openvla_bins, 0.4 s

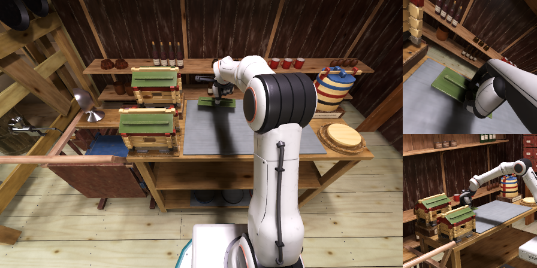R 90 -181 943, -1 67 74, 13 -74 66, 0, tips 25 52 154, 26 80 156, 9 64 88, -14 60 80, -31 59 72. Base. Camera 634, 0 -67 -74

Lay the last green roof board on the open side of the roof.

119 107 59 121 127 127 0 128 128 128 128 128 128 128 128 128 128 128 128 128 128 128 128 128 128
